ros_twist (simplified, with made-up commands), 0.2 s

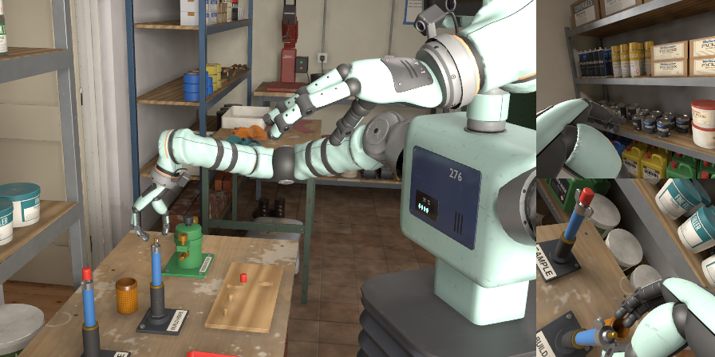R 501 -431 225, -22 4 -97, 95 -19 -23, 28, tips 13 19 104, 20 60 105, 5 60 105. L 464 305 610, 53 -52 -68, -83 -47 -29, 81, tips 13 10 103, 18 -89 104, 3 -89 105. Base. Camera 676 786 719, -32 -90 -29, -94 33 3

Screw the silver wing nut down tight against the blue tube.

right_twist: {linear: {x: -0.005, y: 0.005, z: 0.001}, angular: {x: 0.00, y: 0.00, z: 2.14}}
right_gripper: {position: 0.029}
right_thumb: {thumb_x: 0.000, thumb_y: 0.000, thumb_z: 0.000}
right_index: {index_x: 0.000, index_y: 0.000, index_z: 0.000}
right_middle: {middle_x: 0.000, middle_y: 0.000, middle_z: 0.000}
left_twist: {linear: {x: 0.002, y: -0.001, z: -0.001}, angular: {x: 0.00, y: 0.00, z: 0.00}}
left_gripper: {position: 0.081}
left_thumb: {thumb_x: 0.000, thumb_y: 0.000, thumb_z: 0.000}
left_index: {index_x: 0.000, index_y: 0.000, index_z: 0.000}
left_middle: {middle_x: 0.000, middle_y: 0.000, middle_z: 0.000}
cmd_vel: {linear: {x: 0.000, y: 0.000}, angular: {z: 0.00}}
